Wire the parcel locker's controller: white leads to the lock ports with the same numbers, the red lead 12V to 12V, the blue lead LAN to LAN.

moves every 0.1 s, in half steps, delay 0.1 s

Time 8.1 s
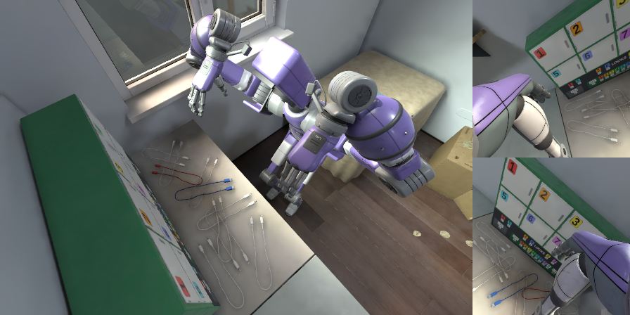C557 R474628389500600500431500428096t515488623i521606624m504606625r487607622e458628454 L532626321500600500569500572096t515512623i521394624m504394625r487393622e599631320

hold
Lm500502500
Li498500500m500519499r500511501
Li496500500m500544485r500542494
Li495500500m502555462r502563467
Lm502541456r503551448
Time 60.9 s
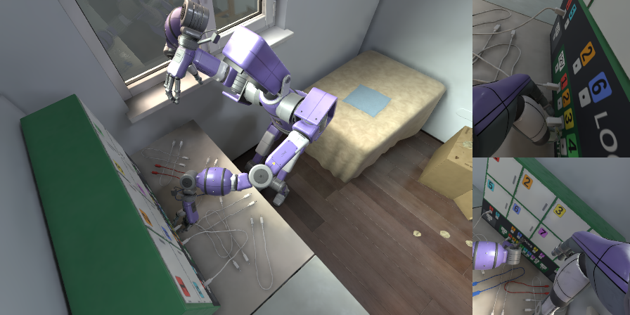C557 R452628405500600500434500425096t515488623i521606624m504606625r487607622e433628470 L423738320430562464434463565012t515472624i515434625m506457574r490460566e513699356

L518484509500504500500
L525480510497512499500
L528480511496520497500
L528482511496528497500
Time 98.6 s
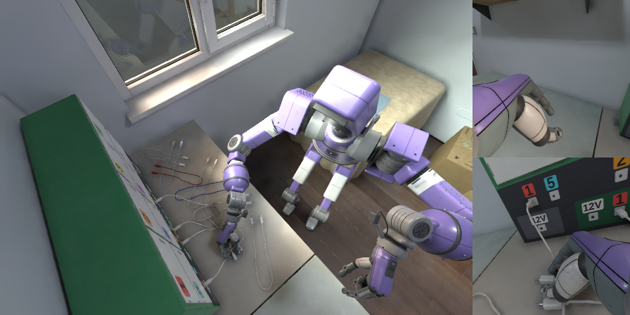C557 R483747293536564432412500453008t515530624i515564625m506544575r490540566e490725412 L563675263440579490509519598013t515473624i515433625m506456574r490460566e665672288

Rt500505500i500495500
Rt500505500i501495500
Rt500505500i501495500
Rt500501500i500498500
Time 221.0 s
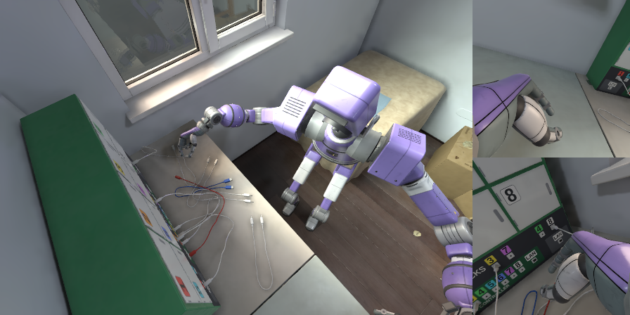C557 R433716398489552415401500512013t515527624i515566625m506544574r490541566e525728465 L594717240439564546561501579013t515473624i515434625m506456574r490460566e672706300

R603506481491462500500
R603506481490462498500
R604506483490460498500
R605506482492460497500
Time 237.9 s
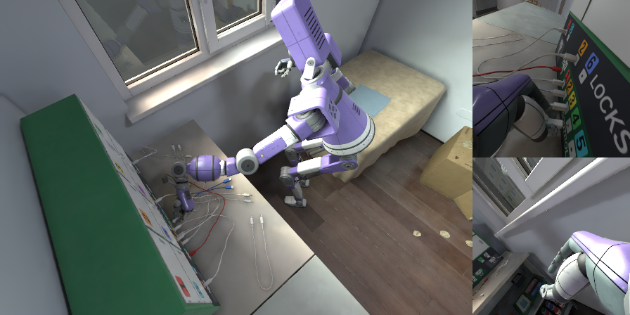C557 R551719536453536419414500551013t515527624i515566625m506544574r490541566e643732514 L419739328445566448423484562001t509464623i517443625m507455563r490457556e499706379

hold
hold
L497502499495510498500
L496502497491520496500
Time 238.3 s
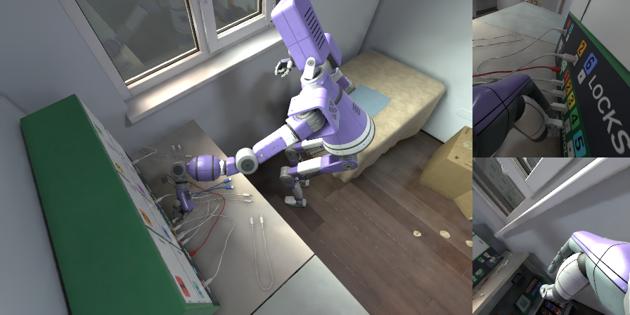C557 R551719536453536419414500551013t515527624i515566625m506544574r490541566e643732514 L419739329444565449424486564000t509464623i516443625m507455563r490457556e500707379

L497502495487524493500e528520468
L495500494489524492500
L495500496494516496500
hold
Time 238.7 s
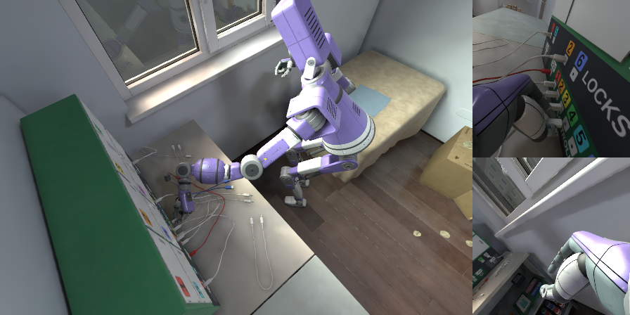C557 R551719536453536419414500551013t515527624i515566625m506544574r490541566e643732514 L419739328440565453434493575001t510464623i516443625m507455563r490457556e505710373

hold
L497502499
hold
hold
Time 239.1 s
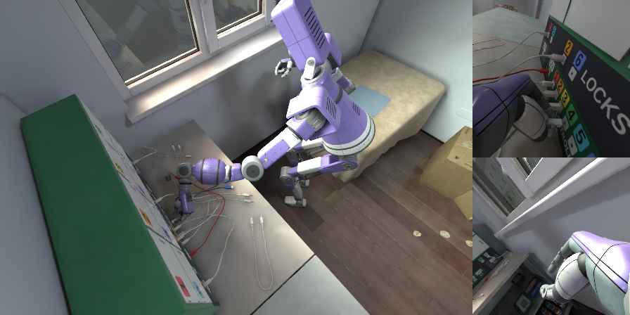C557 R551719536453536419414500551013t515527624i515566625m506544574r490541566e643732514 L419739328440564453434493575001t510464623i516442625m507455563r490457556e505710373

L495500498t502489497i501511497m500500501
L490500498t503479492i503520491m500501502r500500501
L488502499t506469486i506531484
L487502497i506532483m499500500
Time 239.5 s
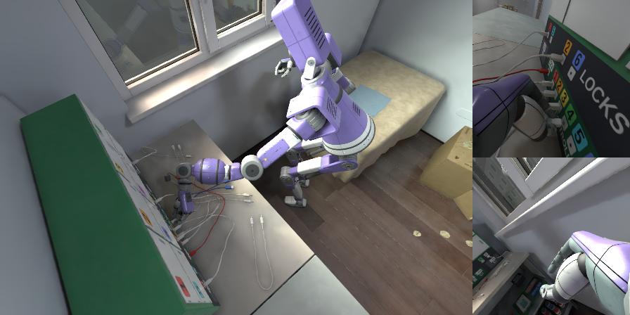C557 R551719536453536419414500551013t515527624i515566625m506544574r490541566e643732514 L418738328440564453434493575000t509463623i516443625m507456564r490457556e504710374

L487502497t507470486m500499499
L486502498500502500500r500500499
L485504497m500500499
L484504495
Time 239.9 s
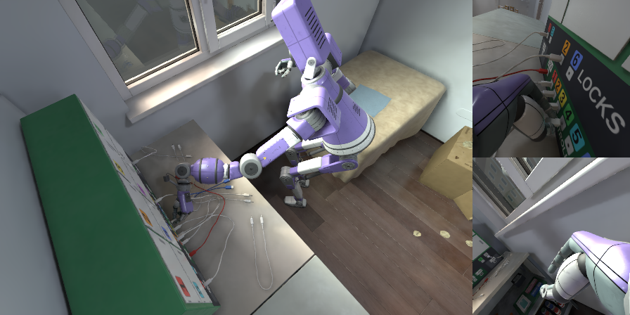C557 R551719536453536419414500551013t515527624i515566625m506544574r490541566e643732514 L417738327440565452434494574000t506461622i517443625m507455563r490457556e503709375

Lt510472487
hold
Lt512473487
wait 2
L494504496t507486495i502517493
L500502496t500500501i500501500
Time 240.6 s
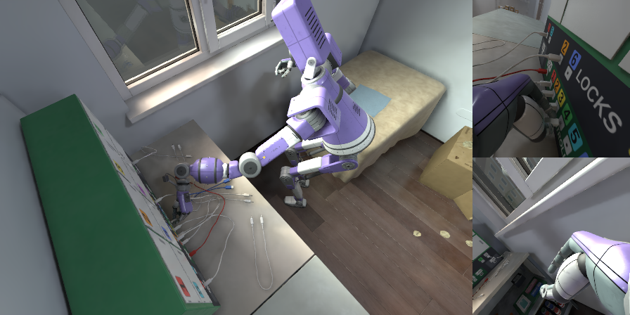C557 R551719536453536419414500551013t515527624i515566625m506544574r490541566e643732514 L417738327441565452433494574000t505461621i517443625m506455563r490457556e502708376

L500502496t500501500i500499500
L499502498t500501500i500498500
Li500498500
Lt501501500i500497500
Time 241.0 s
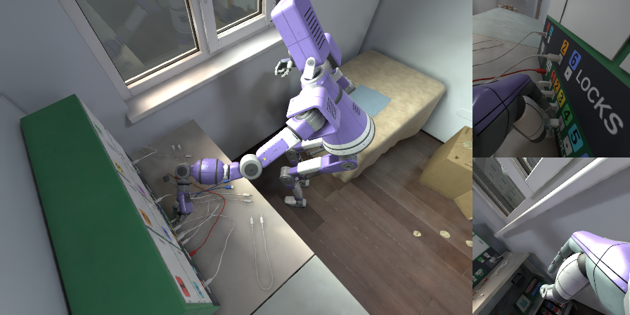C557 R551719536453536419414500551013t515527624i515566625m506544574r490541566e643732514 L417738327440565453434494575001t504464622i516441625m506455563r490457556e503709374

Lt505507501i499493500m500501504r500501504
Lt509509502i499494500r500501505
Lt509507502m500501508r500501505
Lt506503501r500501505
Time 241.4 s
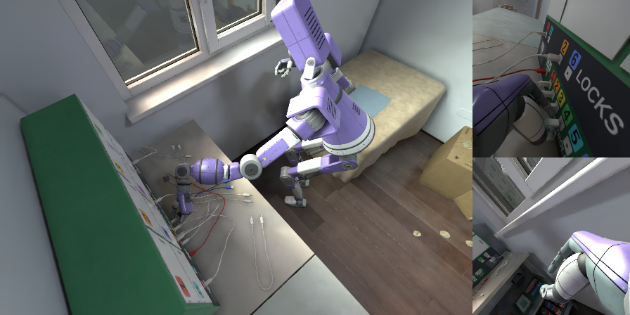C557 R551719536453536419414500551013t515527624i515566625m506544574r490541566e643732514 L417738327440565453434494575010t510471624i516435625m506456566r490458560e503709374

Lm500499504r500501505
L509504504497506499500i499500500m500500502r500501504
L517508512494514496500m500500502
L523510515493516495500m500500502
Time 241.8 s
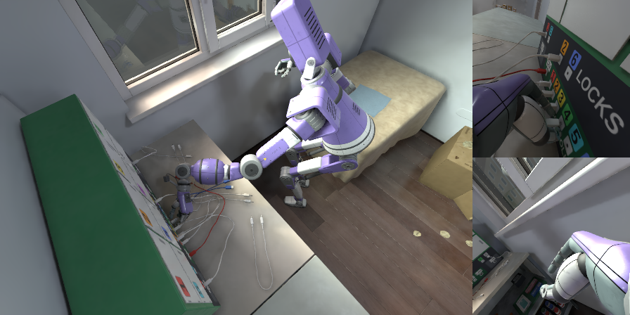C557 R551719536453536419414500551013t515527624i515566625m506544574r490541566e643732514 L418739328439564454437495577012t514473624i515435625m506456572r490460565e507712371

L520508517494514496500m500500502
L512504510496510497500
hold
L500500500
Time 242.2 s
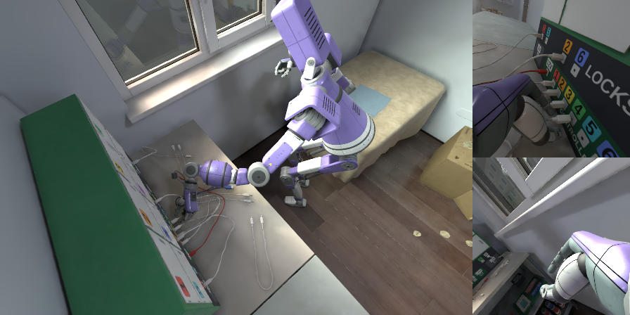C557 R551719536453536419414500551013t515527624i515566625m506544574r490541566e643732514 L421740330437564457444500583012t514473624i515434625m506457574r490460566e512715367

hold
Lt500497500i500503500
Lt501495500i501505500
hold
Lt500496500i500505500
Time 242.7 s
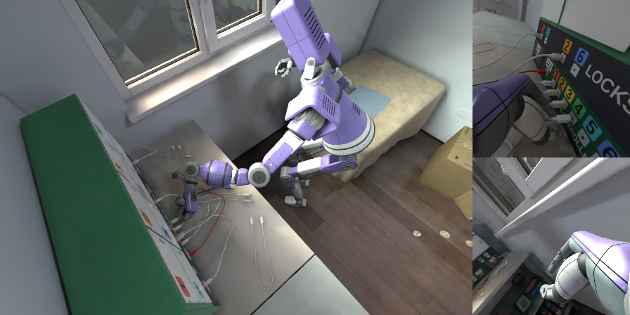C557 R551719536453536419414500551013t515527624i515566625m506544574r490541566e643732514 L421740330436564457444500583009t515470624i515436625m506457574r490460566e512715367

Lt500496500i500505500
Li500505500
Lt500496500i500500499
Lt500496500i500498500
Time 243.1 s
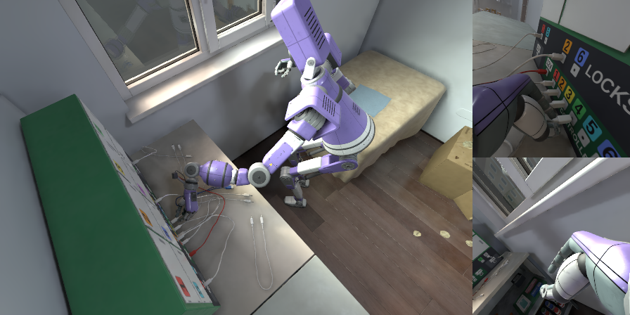C557 R551719536453536419414500551013t515527624i515566625m506544574r490541566e643732514 L421740330436564457444500583001t515465624i516442626m506457574r490460566e512715367

Lt500496500i500498500
Lt500500499
Lt501491497i501510497m500500499r500500499
Lt502486494i503515494m500500497r500500497
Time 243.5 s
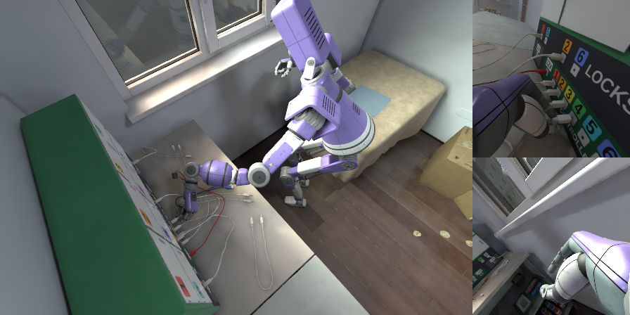C557 R551719536453536419414500551013t515527624i515566625m506544574r490541566e643732514 L421740331436564457444500583000t515462624i516441625m506457574r490460566e512715367

hold
Lt501487495i502514495m500500497r500500497
Lm500500497r500500497
Lt501484494i502516493m500500497
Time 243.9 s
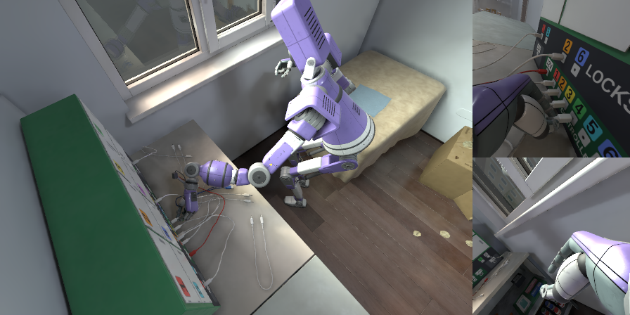C557 R551719536453536419414500551013t515527624i515566625m506544574r490541566e643732514 L422740330437564457444500583000t516459623i516445624m506456571r490460562e512715367

Lt502482493i504518492m500500497r500500497
Lt502477490i504522489m500500497r500499497
L495498498t503475488i504525487m500500497
L487494496t504476487i500525485m500500497r500499498
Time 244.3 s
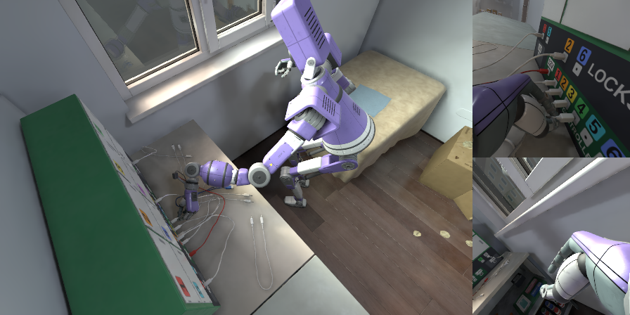C557 R551719536453536419414500551013t515527624i515566625m506544574r490541566e643732514 L422741330437565457443500582000t514454621i521448624m507456567r490459558e512715367

L487496496i503525486m500500497r500499498
L485496497t508479489m500499498
L482496496t506507504i499496502m500500510r500501509
L478498493t507495499i501508497m500501508r500501508
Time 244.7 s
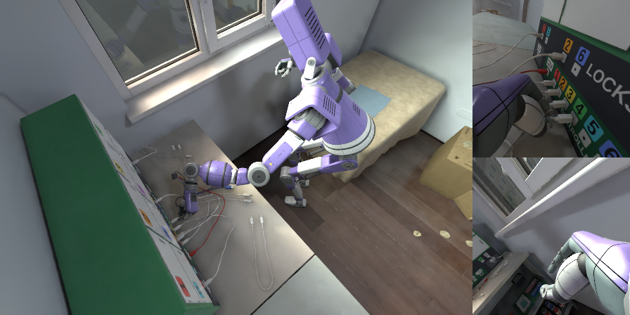C557 R551719536453536419414500551013t515527624i515566625m506544574r490541566e643732514 L422741330437565457443500582000t509451620i517449623m507456564r490458556e511715368

L476498492t509482492i504519490m500500504r500500503
L474498489t510474487i505525486m500500497r500500497
L477498489499502503500r500500497
L478496491m500500497r500500497
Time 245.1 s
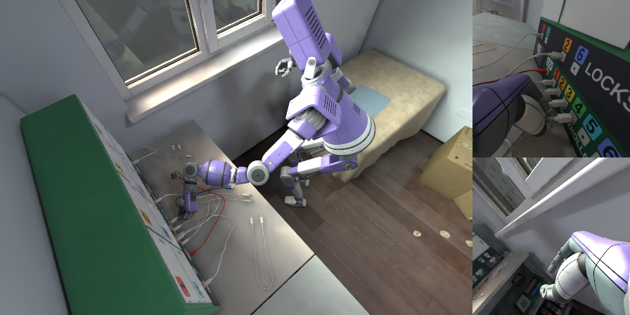C557 R552719536453535419414500551013t515527624i515566625m506544574r490541566e643732514 L421741330438565457443500582000t508452621i517449623m507456570r490459562e510714369

Lm500500497r500499497
Lt510479488m500500497
Lm500500497r500499498
Lm500500497r500499498
L483492493t510479489i505523487
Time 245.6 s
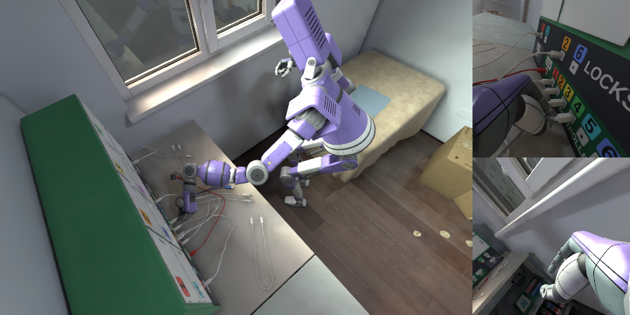C557 R551719536453536419414500551013t515527624i515566625m506544574r490541566e643732514 L420741330438565456443500582000t508450620i517449623m507456566r490458557e509714370

L491496496t509489495i503515493m500500501r500500501
L498498496t508507502i500498500m500500502r500501505
L499500498t506520504i498486502m500501507r500500507
L497498499t507521504i498484503m500500505r500501506
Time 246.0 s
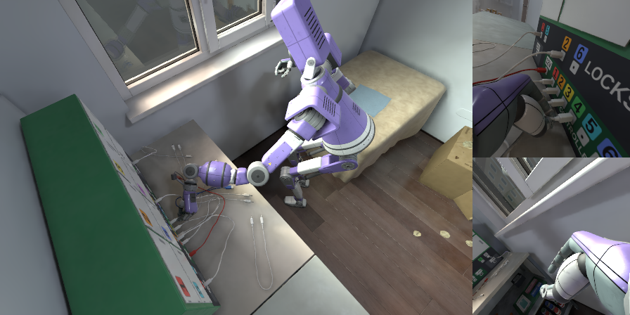C557 R551719536453536419414500551013t515527624i515566625m506544574r490541566e643732514 L421741330437564457443500582000t509455621i517448623m507456566r490458559e510715369

Lt506518503i498485503r500501505
Lt502507501i499494501m499500502
Lt500501500i500499500m499500502r500501502
Li500501500m500500502
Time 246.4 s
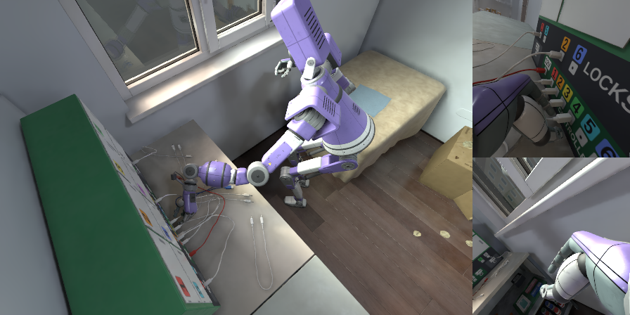C557 R551719536453536419414500551013t515527624i515566625m506544574r490541566e643732514 L420741330436564457444500583013t515473624i515434626m506456573r490460566e511715368

Lm500500502
hold
L503500501
L509492504500502500500
L517482512500504500500
L527470518500512500500
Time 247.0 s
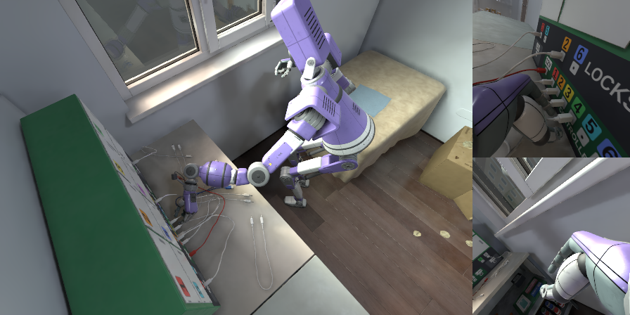C557 R551719536453536419414500551013t515527624i515566625m506544574r490541566e643732514 L421740330436564458445500583012t515473624i515434626m506456574r490460566e513715366

L532462524500522500500
L536456531500530500500e556490438
L536454536500534500500e557480435
L530458536500536500500e552474442
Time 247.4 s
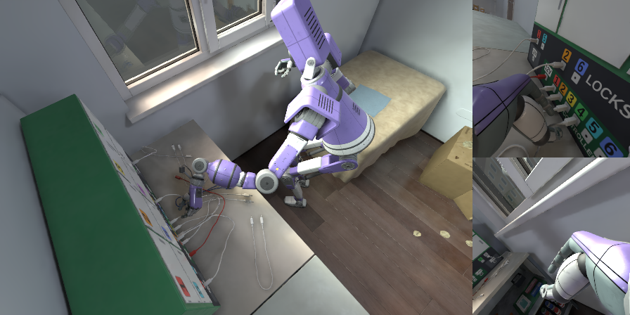C557 R551719536453536419414500551013t515527624i515566625m506544574r490541566e643732514 L428732336430564469459500591012t515473624i515434626m506456574r490460566e524714355

L525462537499538498500e550470448
L523464536500536500500e547466451
L523468537500538500500
L525478541500538500500
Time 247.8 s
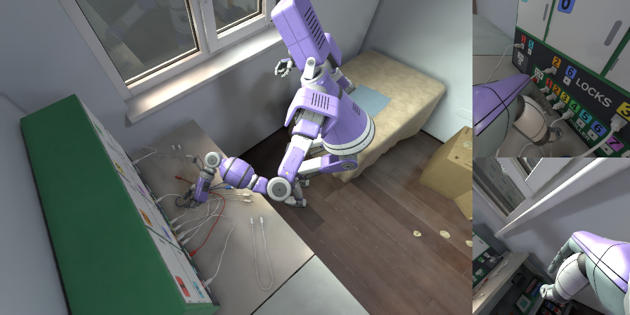C557 R551719536453536419414500551013t515527624i515566625m506544574r490541566e643732514 L433724345424564488484500599012t515473624i515434626m506456574r490460566e534707344

L524486544502538499500
L525500545502536499500
L526512547500536500500
L525526545500536500500
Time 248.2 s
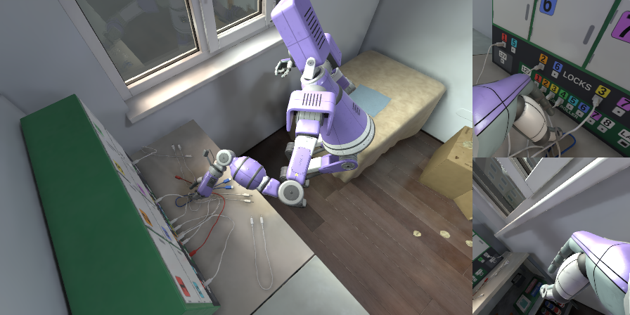C557 R551719536453536419414500551013t515527624i515566625m506544574r490541566e643732514 L439722355424564509512500599012t515473624i515434626m506456574r490460566e544704339

L523536545500536500500e547516496
L521542541500532500500e541512497
L518544536500526500500
L512542523500518500500
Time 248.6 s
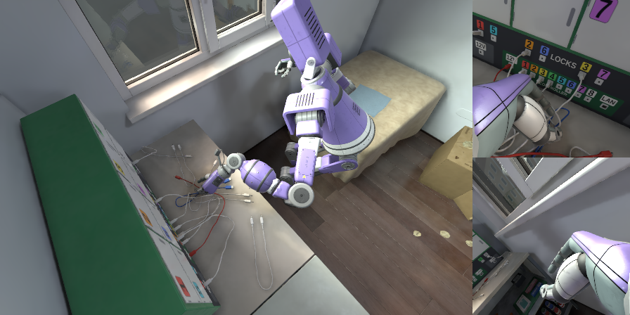C557 R551719536453536419414500551013t515527624i515566625m506544574r490541566e643732514 L443729364427564525533500594012t515473624i515434626m506456574r490460566e551707339

L505534511500510500500
L502520504
hold
hold
